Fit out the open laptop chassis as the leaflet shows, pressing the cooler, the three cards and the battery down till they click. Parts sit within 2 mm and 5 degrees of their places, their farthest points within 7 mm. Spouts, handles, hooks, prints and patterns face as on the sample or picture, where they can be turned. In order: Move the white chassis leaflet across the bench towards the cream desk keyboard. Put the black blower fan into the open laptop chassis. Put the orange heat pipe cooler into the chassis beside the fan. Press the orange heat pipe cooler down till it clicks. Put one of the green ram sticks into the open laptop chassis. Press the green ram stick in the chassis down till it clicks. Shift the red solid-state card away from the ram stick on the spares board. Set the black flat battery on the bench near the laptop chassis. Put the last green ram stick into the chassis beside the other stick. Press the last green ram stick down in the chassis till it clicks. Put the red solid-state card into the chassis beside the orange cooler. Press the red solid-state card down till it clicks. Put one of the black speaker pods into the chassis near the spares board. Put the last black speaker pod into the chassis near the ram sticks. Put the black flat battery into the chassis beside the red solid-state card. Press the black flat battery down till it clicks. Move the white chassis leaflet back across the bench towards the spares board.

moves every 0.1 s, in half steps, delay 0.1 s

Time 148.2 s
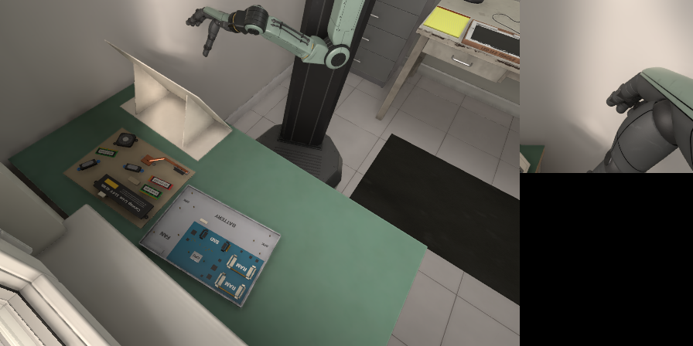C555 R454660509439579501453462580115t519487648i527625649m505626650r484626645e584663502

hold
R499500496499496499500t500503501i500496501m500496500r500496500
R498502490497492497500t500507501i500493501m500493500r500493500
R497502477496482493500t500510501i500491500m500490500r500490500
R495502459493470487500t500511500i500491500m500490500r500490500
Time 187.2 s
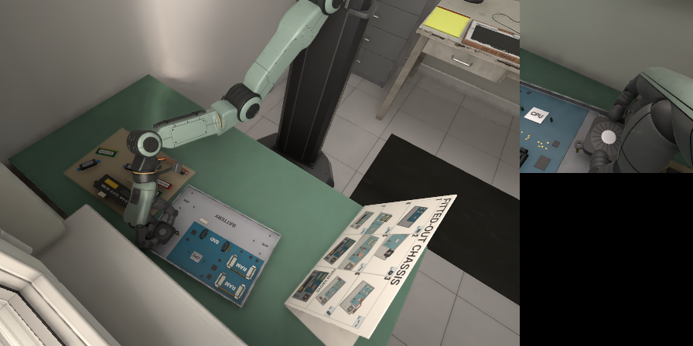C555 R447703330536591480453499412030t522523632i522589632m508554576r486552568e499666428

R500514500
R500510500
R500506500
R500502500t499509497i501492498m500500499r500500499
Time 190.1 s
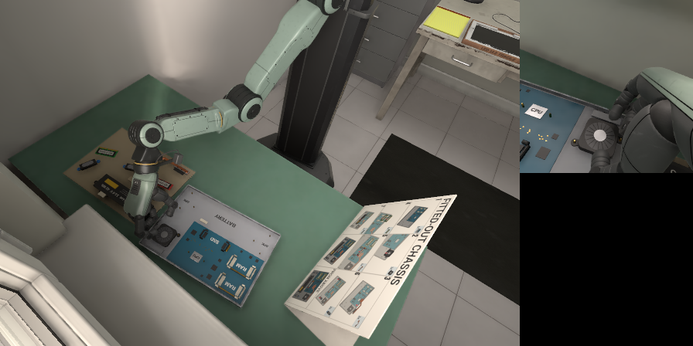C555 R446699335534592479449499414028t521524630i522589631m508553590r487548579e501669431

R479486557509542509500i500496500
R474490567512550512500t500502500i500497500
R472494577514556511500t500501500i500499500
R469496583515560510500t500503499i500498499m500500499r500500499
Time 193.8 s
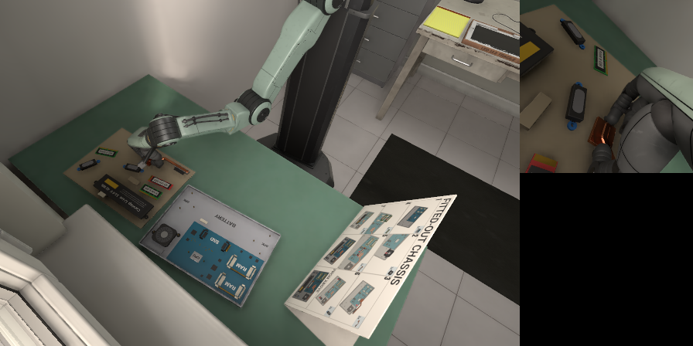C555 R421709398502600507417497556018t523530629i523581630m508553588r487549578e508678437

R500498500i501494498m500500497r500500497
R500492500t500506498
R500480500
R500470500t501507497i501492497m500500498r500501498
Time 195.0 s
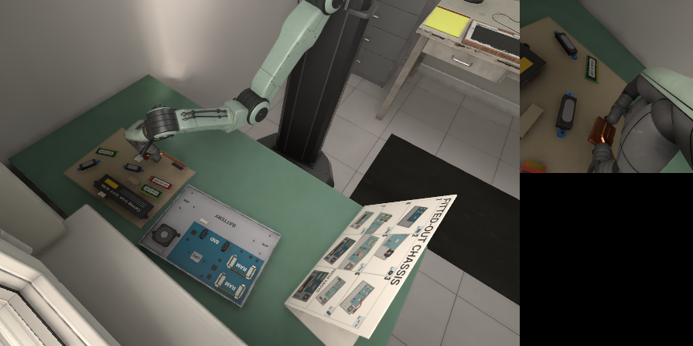C555 R421701398502600507416497555017t523530629i523581631m508553580r487550572e507676435

R495486520500476500500
R492486536500468500500t501514495i503487495m500501498r500500499
R486488551500456500500
R482490560500448500500t501515494i502486494r500500499
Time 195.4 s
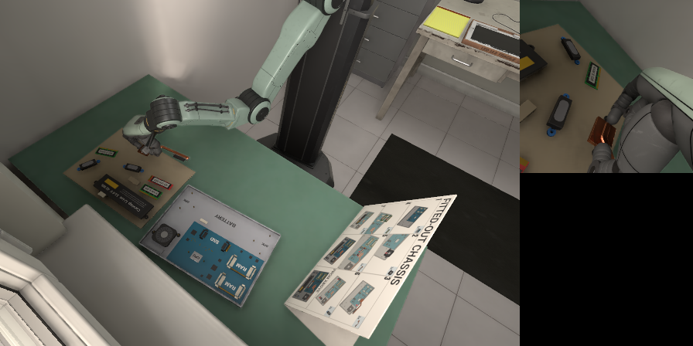C555 R420698403500600508408497540017t523530629i523581631m508553579r487551570e508679440

R480494568498444499500
R480496573498440499500t501516493i502485493m500500499r500501499
R480500575500438500500
R478502574500440500500
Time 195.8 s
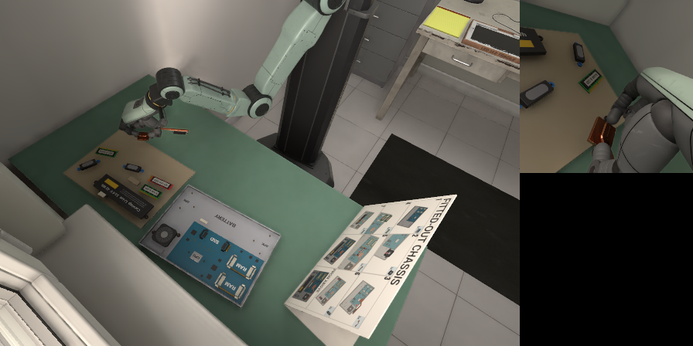C555 R415697419497600507400497491018t523530630i523581631m508554578r487551569e510687458

R478504574500440500500t501517493i502484493m500500498r500500499
R480508573500438500500
R482514569498438499500
R481518562499440497500
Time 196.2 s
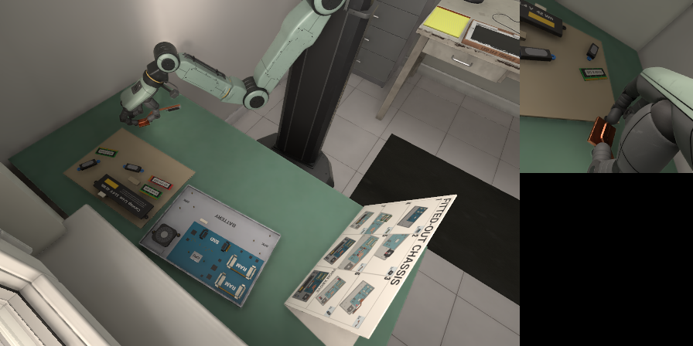C555 R410698436494600505416497446018t523530630i523581631m508554576r487551568e506687470

R485526550501442498500
R489530537500446500500
R494530522500456500500
R497522510500468500500
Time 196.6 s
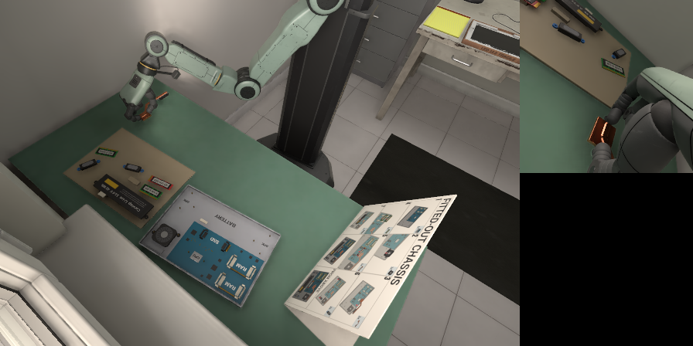C555 R407704446493600502446498416018t523530630i523581631m508554576r487551568e500684477

R500516504500480500500
R499512502500490500500
R500510500
R501508498
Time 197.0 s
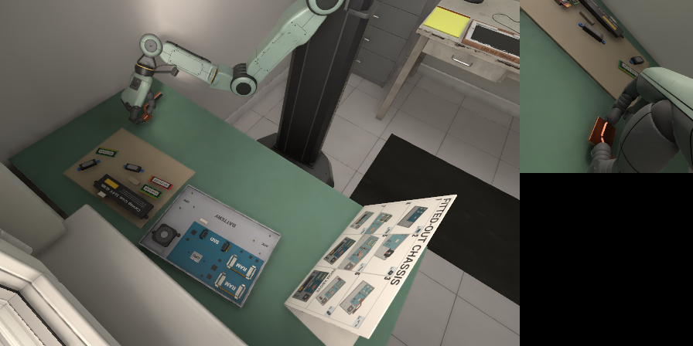C555 R406708447493600501458498409018t523530630i523581631m508554576r487551568e499683478

R501508498
hold
R500502500
hold
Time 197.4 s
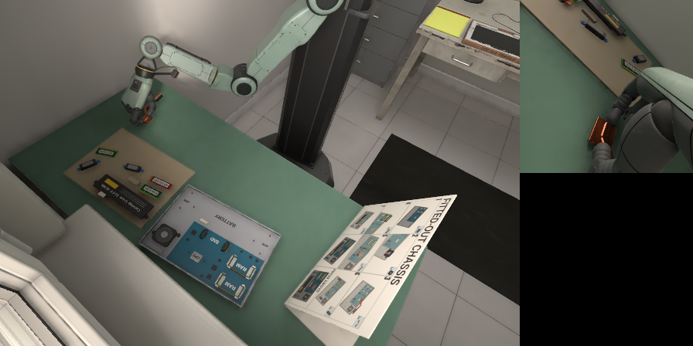C555 R406709446493600501458498409018t523530630i523581631m508554576r487551568e499683478

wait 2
Rt500509497i501492497
R500500500500498500500t500501500i500499500
Rt500499500i500501500
hold
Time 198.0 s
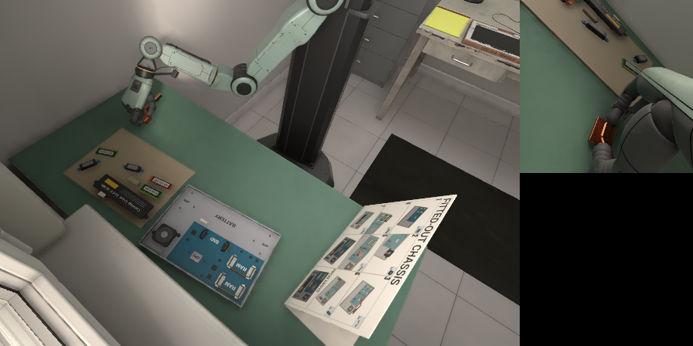C555 R406710446493600501458498409018t523530630i523581631m508554576r487551568e499683478

Rt500498500i500502500
Ri500502500m500499504r500499503
Rt500500499m500499507r500499506
Ri500501499m500500507r500499506
R500494500i500500499m500500507r500499506
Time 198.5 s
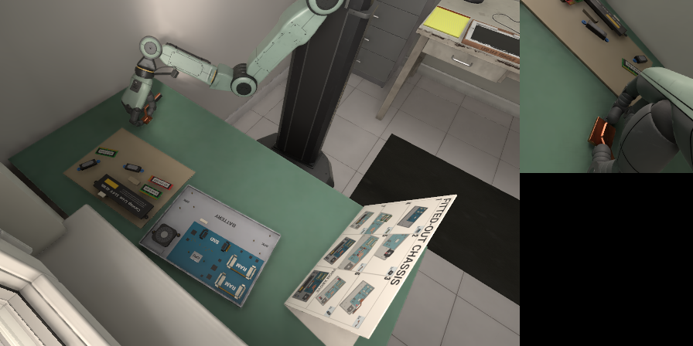C555 R406710446493600501458498409020t522529629i523583631m508553581r487550572e499683478

R500486500m500500507r500499505
R500478500r500499504
R503474499
R501476498
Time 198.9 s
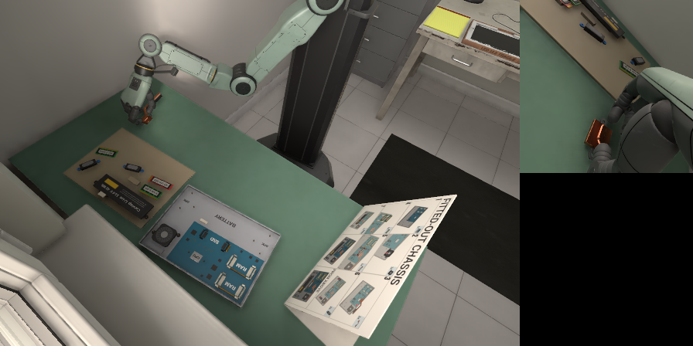C555 R406706446493600501458498409019t523529629i523583630m508553589r487549579e498682478

R500484500r500500501
R500492500
Rm500500501
hold
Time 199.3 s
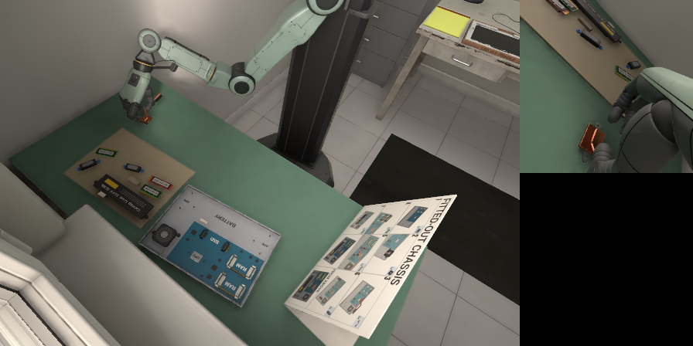C555 R406703446493600501458498409019t523529629i523583630m508553589r487549580e497682478

hold
R500498500501506503500t500501500i500499500
R500498500501514503500
R502496501502524505500
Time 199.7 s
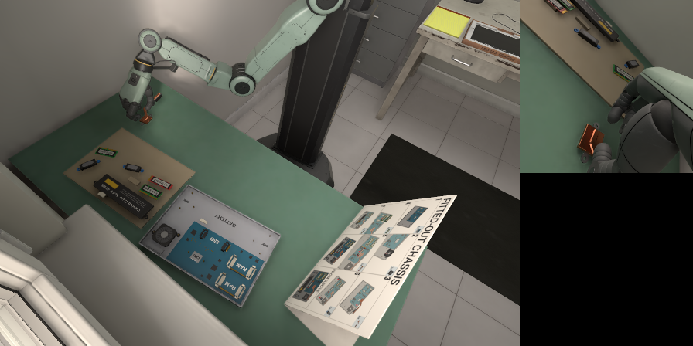C555 R406703446492600502454498411018t523530629i523583630m508553590r487549580e498683478

R502494501505534509500
R502490501508546511500
R504490502510554511500
R505490503513558511500
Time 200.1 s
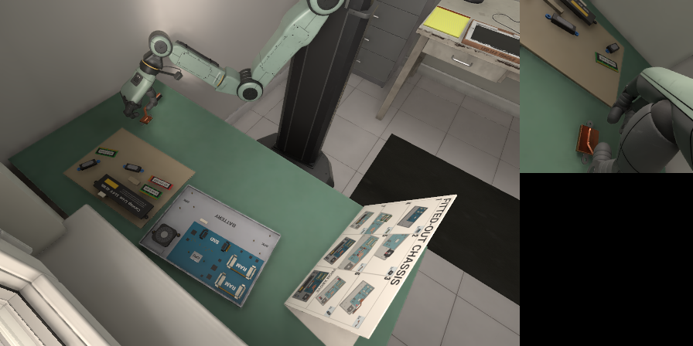C555 R407701447487599510427497432018t523530629i523582630m508553590r487549580e507688474

R505490504515562510500
R505496504515562510500
R505506504516560508500
R504510502518562504500
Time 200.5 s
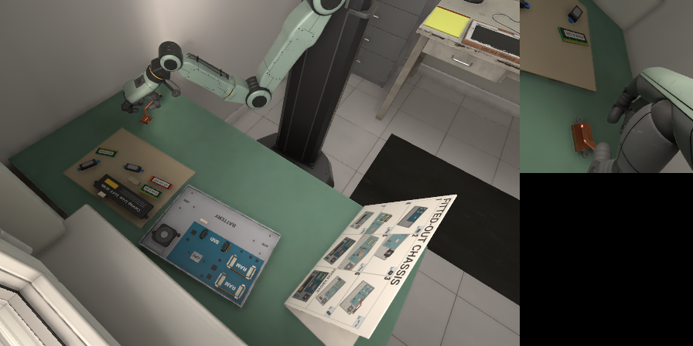C555 R408700449489596527404497472018t523530629i523582630m508553590r487549580e512690467

R503510499519562502500
R501512498517560502500
R500512500516556499500
R500508500514546498500
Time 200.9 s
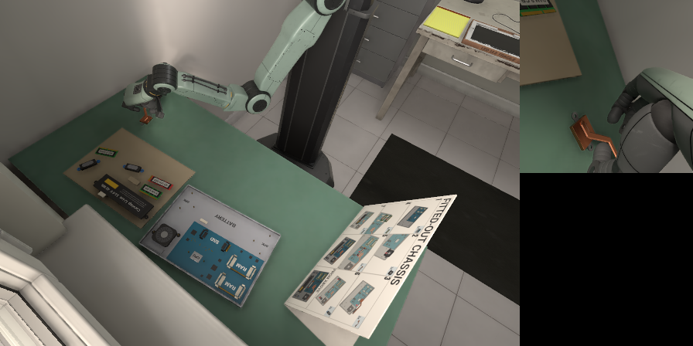C555 R409703450504592540402497518018t523530629i523582630m508553590r487549580e508686458

R501506498512536497500
R501504498508524497500
R500502500503512499500
R500502500501504498500
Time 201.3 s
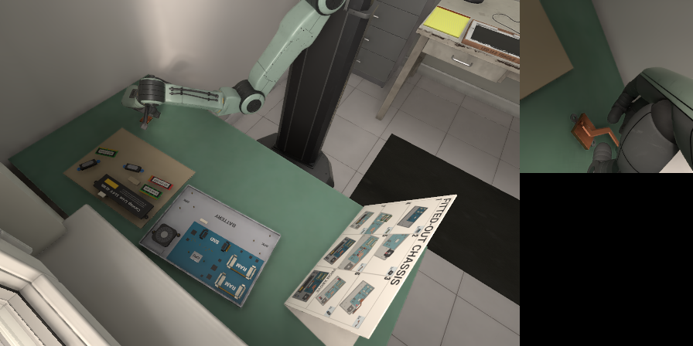C555 R409703450513589543407496537018t523530629i523582630m508553590r487549580e503682454

hold
hold
R501508498
R501516498
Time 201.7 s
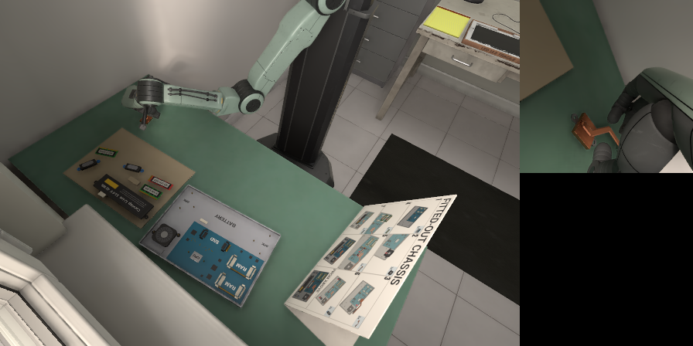C555 R409704450514589543407497537018t523530629i523582630m508553590r487549580e503682453

R500524500
R500526500
R500520500
R500514500
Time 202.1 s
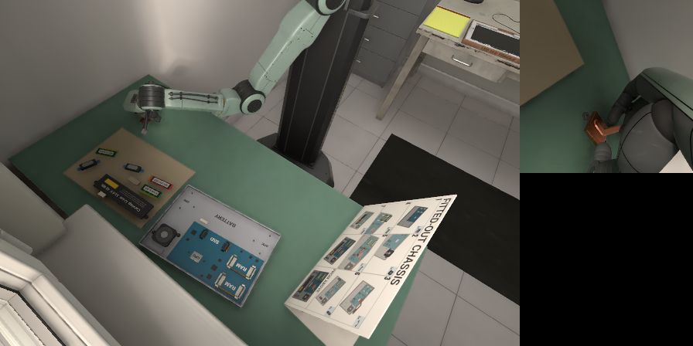C555 R409709450514589543407497537018t523530629i523582630m508553590r487549580e504682454

hold
hold
Rt500501500i500499500
Rt500504500i501495500
hold
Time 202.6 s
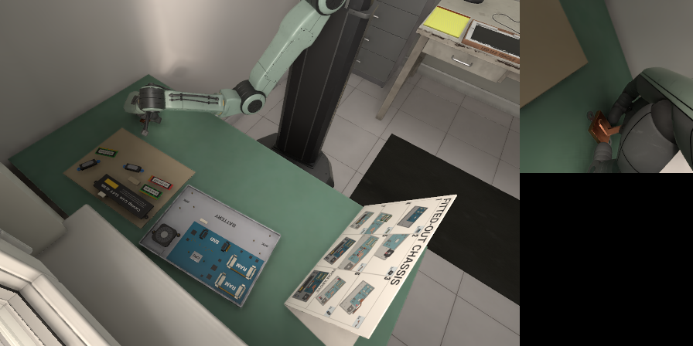C555 R409710450514589543407497537017t522531628i523582630m508553590r487549580e504683454

Ri500495500
Rt500504498i500496498m500500499r500500499
Rt501510496i502491495m500499496r500500496
Rt502515494i503486493
Rt501513495i502488494m500500496r500500496
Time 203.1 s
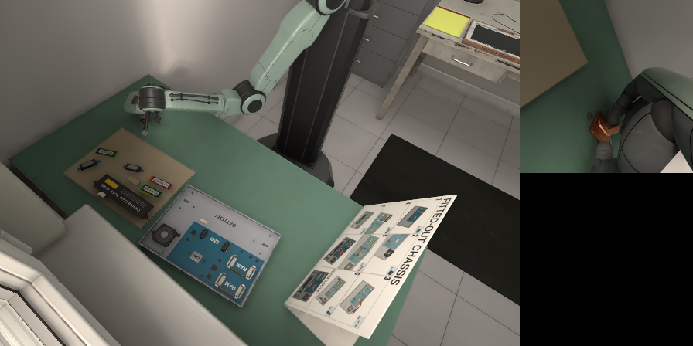C555 R409710450514589543407497537014t522532628i523580630m508552588r487549578e504683454

Rt502514495i502486494m500500496r500500497
R500496500m500500496r500500497
R500488500m500500496r500500497
R500476500t501510496i502490496m500500496r500501497
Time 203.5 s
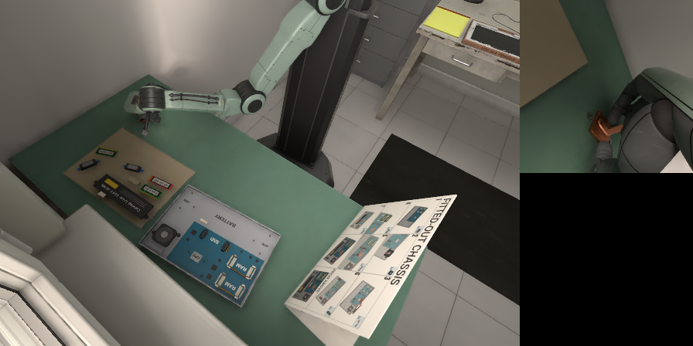C555 R409709450514589543407497537014t523533629i523579630m508552582r487549573e504682454

R500468500t500506497i501495498m500500496r500501497
R500470500m500500496r500501497
R500474500t500507497i501493497m500501497
Rt500509496i501491496r499501498
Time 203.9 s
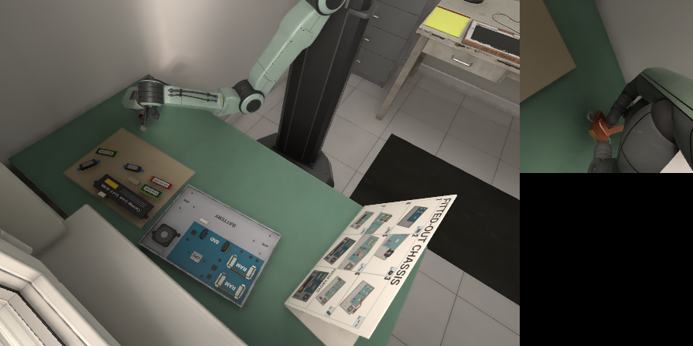C555 R409703450514589543407497537014t523533629i524579630m508552577r487550569e503681453

Rt500510496i501490496m500502499r499502499
Rt501512495i502488495
R500498500t501513494i502487494
Rt501514494i502486494
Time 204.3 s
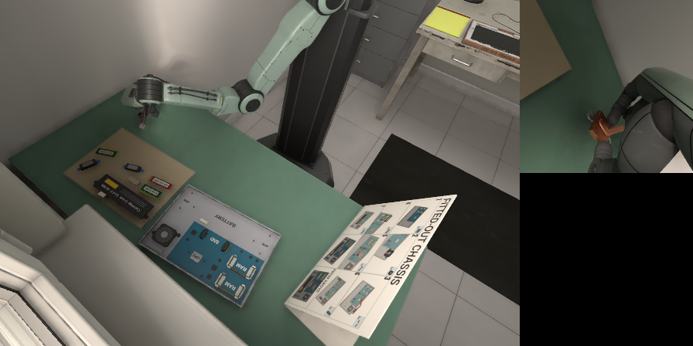C555 R409702450514589543407497537015t523533629i523579630m508554575r486552568e502681453

Rt501516493i503484493
R501496498502498501500
R503488495502496501500
R508480484500492500500
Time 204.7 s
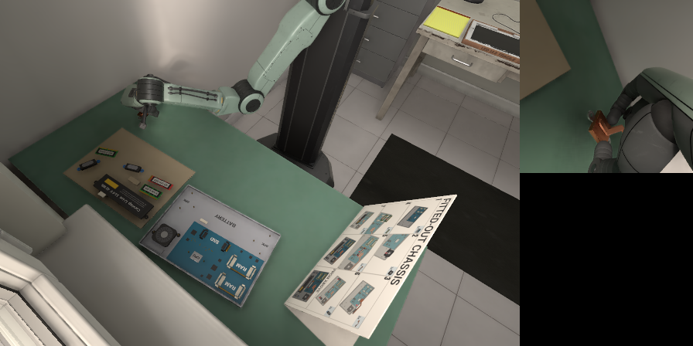C555 R409701449513589544407496535015t522533629i524579631m508554575r486552568e503681453

R515472469500486500500
R523470451500482500500
R533472432500478500500
R540478417501474498500
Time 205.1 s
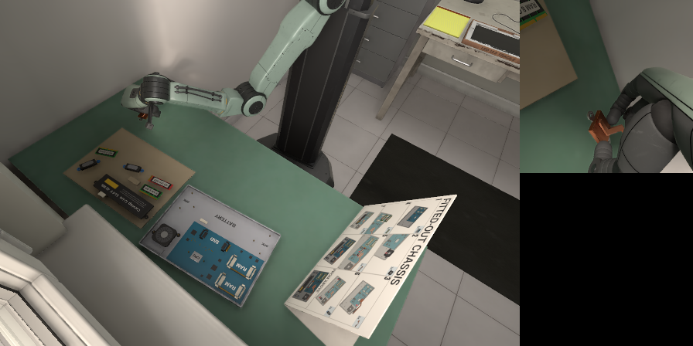C555 R414695438507589545403496522015t522533629i524579631m508554575r486552568e506682450

R542484407503472499500
R544488404503472499500
R546492405501472498500
R546494405500472500500
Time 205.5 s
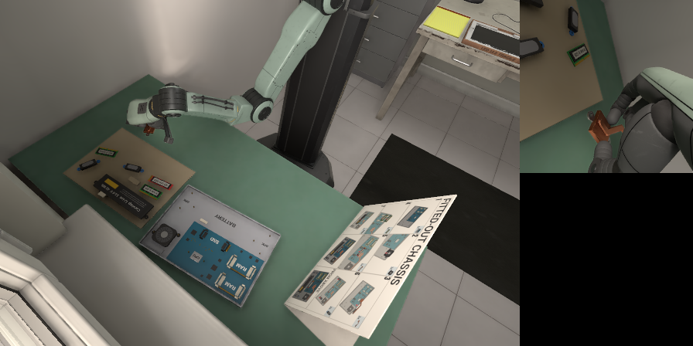C555 R424692417497588547400497500015t522533629i524579631m508554575r486552568e512683443

R544496404500472500500
R544496404501472498500
R545498402499472497500
R544500404499472497500
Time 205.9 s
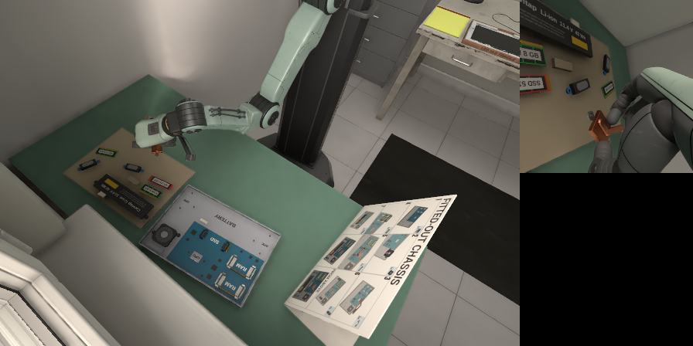C555 R433691395487588546402497478015t522533629i524579631m508554575r486552568e518682436

R544500404500472500500
R544500404500472500500
R547500403500472500500
R546502405500472500500
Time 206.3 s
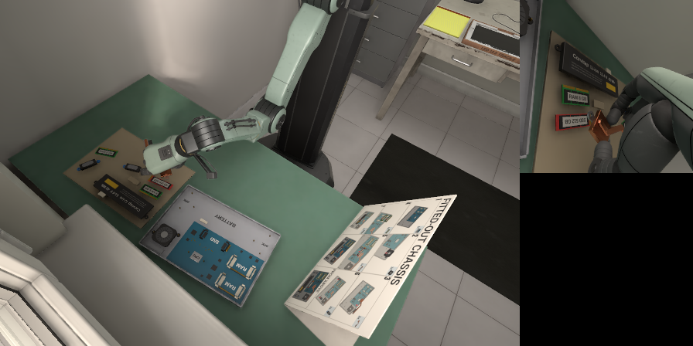C555 R443691373477587543410498457015t522533629i524579631m508554575r486552568e523680429

R544504404500472500500
R544504404498472499500
R544506404498470499500
R544508404500470500500
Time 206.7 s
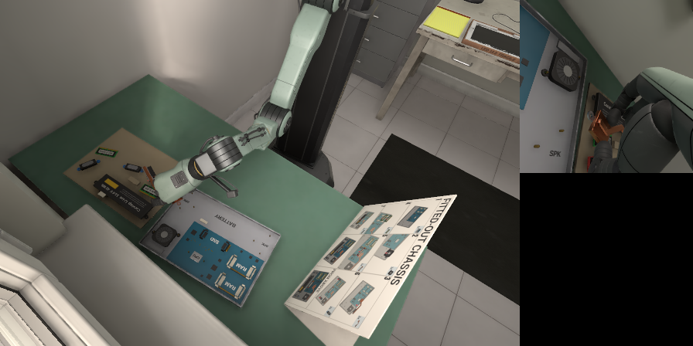C555 R453693351469587538421498438015t522533629i524579631m508554575r486552568e527677421

R544508404500472500500
R543514405500472500500
R541518411498472499500
R536522420497472501500
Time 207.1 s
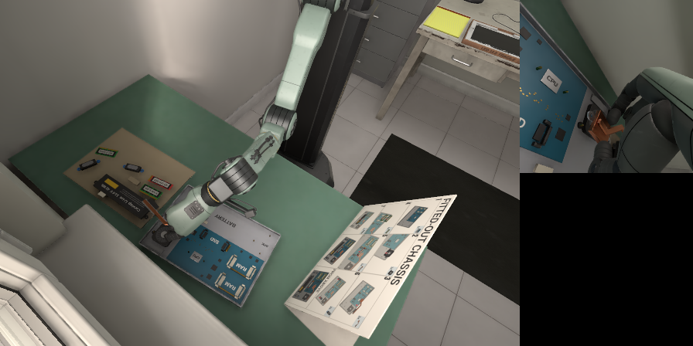C555 R462696330461587531436499423015t522533629i524579631m508554575r486552568e530672414

R530528432497472501500
R522532450498476499500
R512530470498482499500
R504524487498488499500
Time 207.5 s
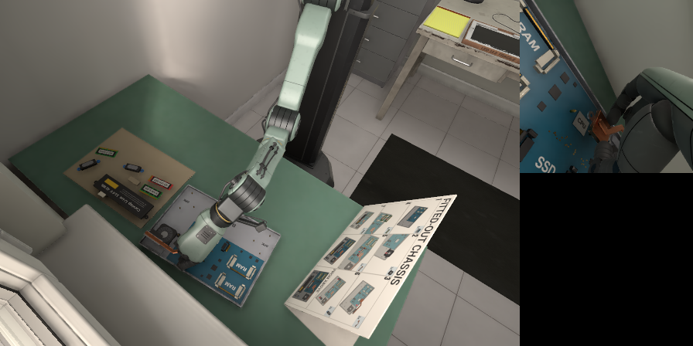C555 R468702317456587524451499413015t522533629i524579631m508554575r486552568e532670411

R501514498500492500500
R500506500
R498502499497498501500
hold
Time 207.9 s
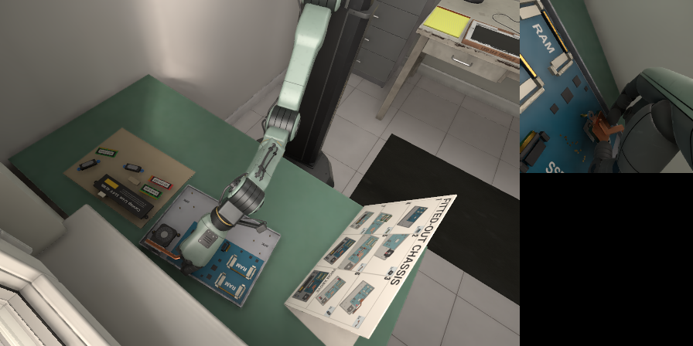C555 R468704317455587522454499411015t522533629i524579631m508554575r486552568e532671412

R499500502
hold
hold
R498500499498502499500
R498504499497504501500
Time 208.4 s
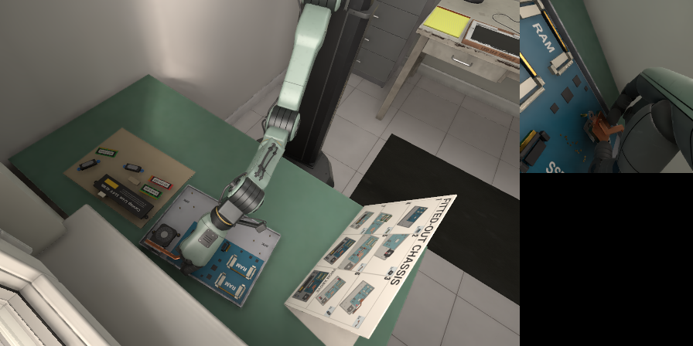C555 R468704317455587521455498411015t522533629i524579631m508554575r486552568e532671413

R498506499
R500508500
R500508500
R500508500
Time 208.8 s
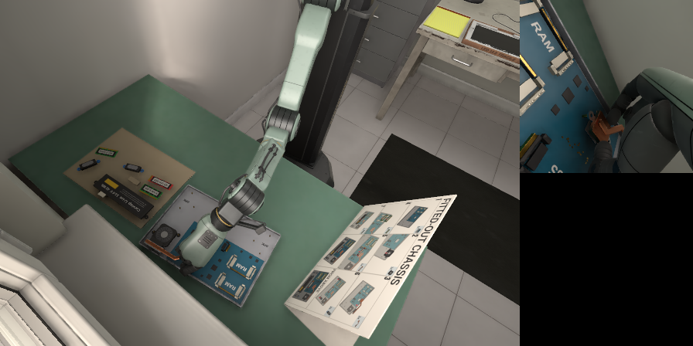C555 R467706317455587521453497412015t522533629i524579631m508554575r486552568e532672413

hold
hold
R500500500
hold
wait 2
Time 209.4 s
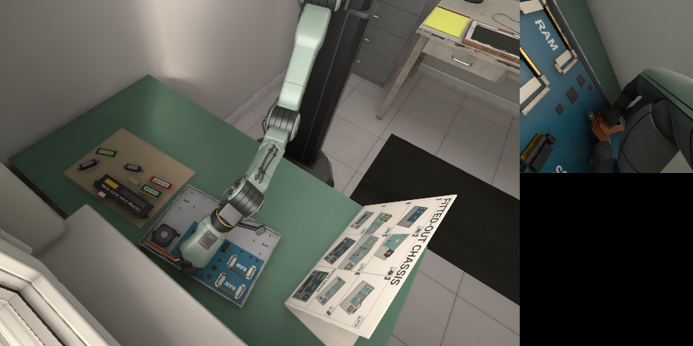C555 R467707317455587521453497412015t522533629i524579631m508554575r486552568e532672413

Rt501508497i501492497
Rt500500499i500499500
Rt500499500i500501500
hold
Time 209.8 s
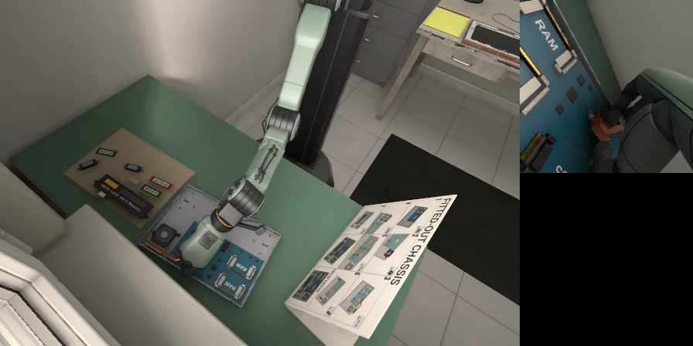C555 R467707317455587521453497412015t522532629i523579631m508554575r486552568e532672413

Rt500498500i500502500
Rt500499500m500499504r500498503
R500496500m500498508r501497507
R502486501m500498509r501497508
R505480504501502498500m500499508r500499507
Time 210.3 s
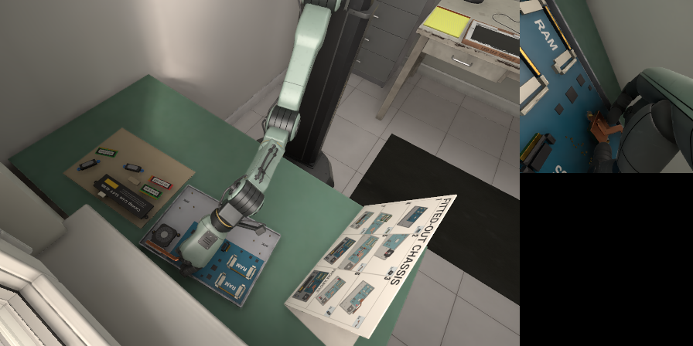C555 R467706317455587521453497412017t522531629i523581631m508553581r486549573e532672413

R509482509506504496500m500500506r500500505
R515488514510506494500i499500500r500500503
R521496517510506494500
R519504516509504495500
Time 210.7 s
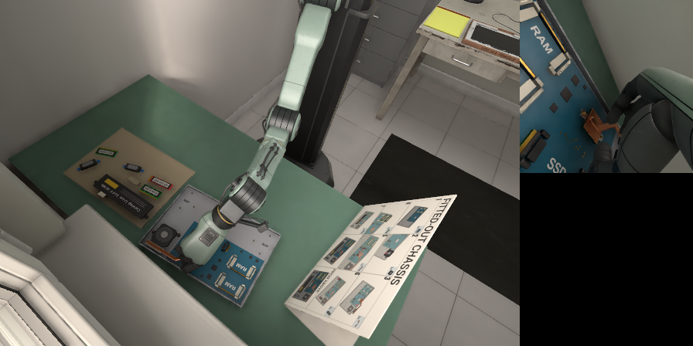C555 R470703319459587526450503413017t522531629i523581631m508552589r487549579e532670411

R511510510
R502520505m499500501
R496534505
R495542506
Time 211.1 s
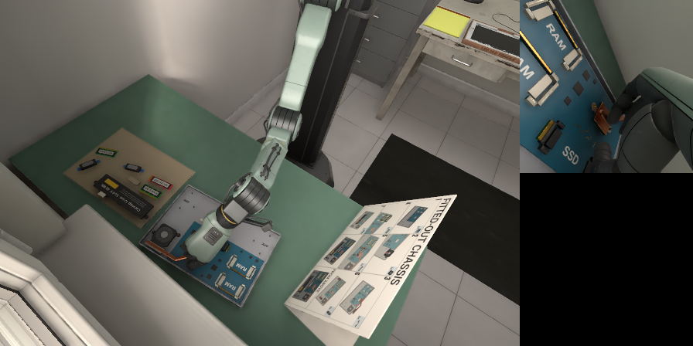C555 R472705321460587529449505414016t522531629i523581630m508552589r487549579e533671412

R495552511
R495554511i499503504
R497552512508502497500
R500542509i499504506
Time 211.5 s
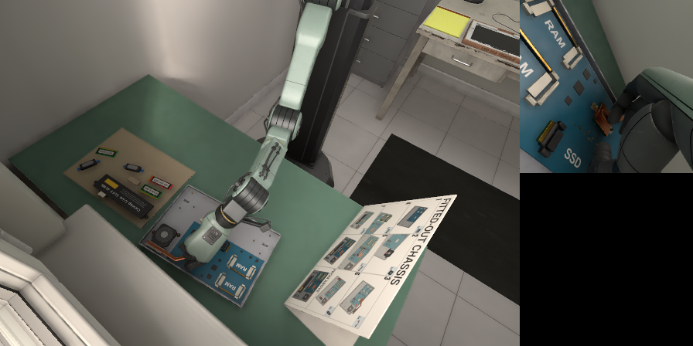C555 R471706321459588526449501414015t522531629i524578626m507552590r487549579e533672413

R503526508i499505507
R505510504i498505508
R505498503i498506508
R504486502
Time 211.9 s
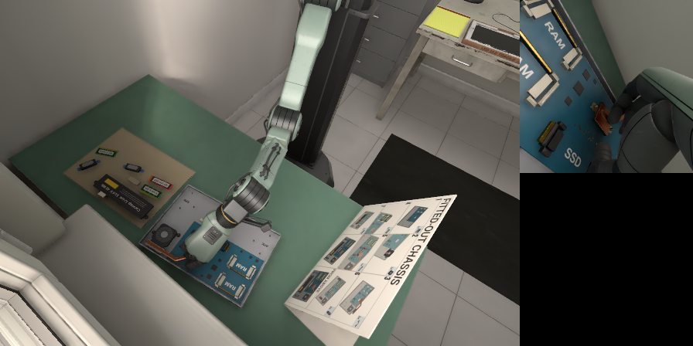C555 R472705321460587528449504414016t522531629i523580630m507552590r487549579e533672412

R500478500i499505504
R498476499i500501500
R500482500i501497497
R500492500i501496496
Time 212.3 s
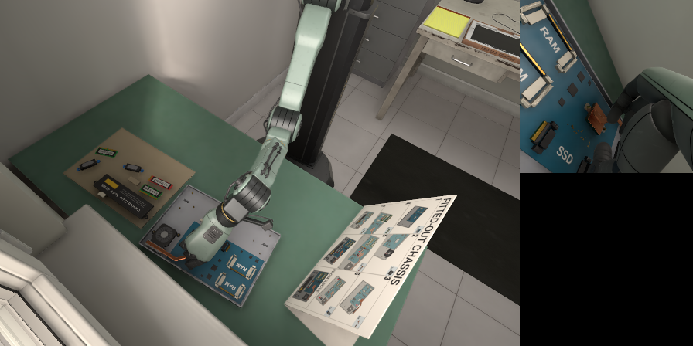C555 R472701321460587530449506414018t522531629i522585634m507552590r487549579e533670411

hold
hold
R500500500
hold
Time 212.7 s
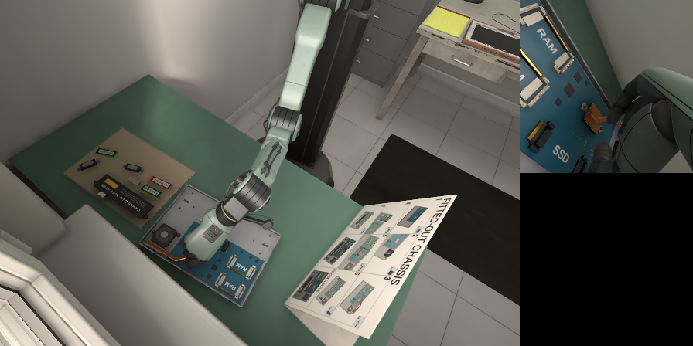C555 R472700321460587530448506414017t522531629i523582631m507552590r487549579e533670411

R499496502
R496490505500498500500
R488484512
R474480525498496499500
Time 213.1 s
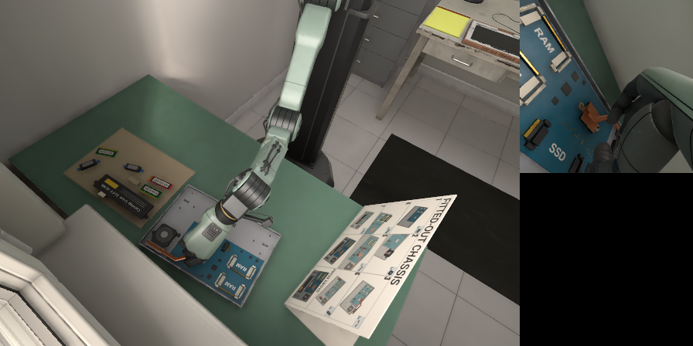C555 R471698322460587529449506414017t522531629i523582631m507552590r487549579e532670411

R459478538498494499500
R444480553498494499500
R433484561498494499500
R428490567498494499500
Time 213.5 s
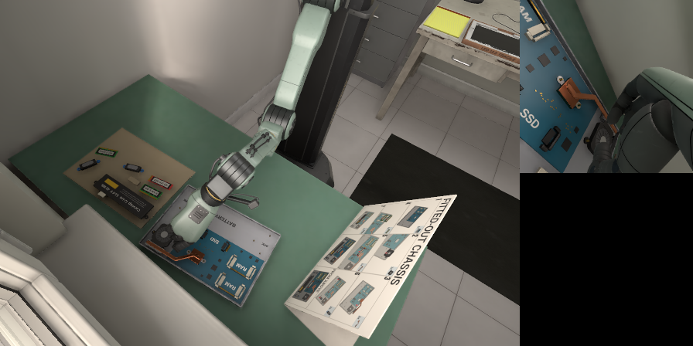C555 R459694333459588526454504411017t522531629i523582631m507552590r487549579e527674418

R426492571498494499500
R426494571498492499500
R424496570496492500500
R424498570496494500500
